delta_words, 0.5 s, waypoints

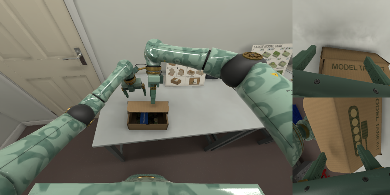R 32 368 324, 0 92 -40, 0 40 92, 71. L -67 474 440, 18 98 3, 98 -18 -2, 110. Base. Head 0 49. Camera 1399, 0 75 66, 100 0 0

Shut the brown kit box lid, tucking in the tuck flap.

R down 35 near 25 tipaway 9 L right 6 down 8 tipaway 0 B500500500
